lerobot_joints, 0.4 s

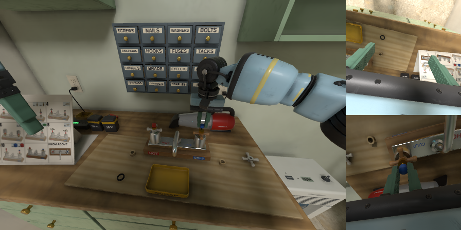R joints 130 13 -95 68 -75 95 -124, 572 -61 174, 1 0 -100, 0 100 0, 17. L joints 23 122 36 116 135 -102 42, 321 345 323, 0 0 -100, 0 100 0, 110. Torso joints 432. Base. Head 7 32. Camera 189 11 454, 84 10 -54, 12 -99 0
{"right_j1.pos": 130.3, "right_j2.pos": 12.8, "right_j3.pos": -94.8, "right_j4.pos": 68.5, "right_j5.pos": -74.9, "right_j6.pos": 94.6, "right_j7.pos": -124.4, "right_grip.pos": 15, "left_j1.pos": 22.6, "left_j2.pos": 122.0, "left_j3.pos": 36.1, "left_j4.pos": 115.6, "left_j5.pos": 134.5, "left_j6.pos": -101.8, "left_j7.pos": 41.5, "left_grip.pos": 100, "t1.pos": 432.3, "forward.pos": 0.0, "left.pos": 0.0, "turn_left.pos": 0.0, "pan.pos": 7.1, "tilt.pos": 32.5}

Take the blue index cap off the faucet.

{"right_j1.pos": 131.9, "right_j2.pos": 18.2, "right_j3.pos": -93.1, "right_j4.pos": 82.9, "right_j5.pos": -73.4, "right_j6.pos": 94.6, "right_j7.pos": -115.1, "right_grip.pos": 0, "left_j1.pos": 22.5, "left_j2.pos": 122.0, "left_j3.pos": 36.1, "left_j4.pos": 115.6, "left_j5.pos": 134.5, "left_j6.pos": -101.8, "left_j7.pos": 41.5, "left_grip.pos": 100, "t1.pos": 432.2, "forward.pos": -0.1, "left.pos": -0.2, "turn_left.pos": 0.0, "pan.pos": 7.2, "tilt.pos": 32.4}
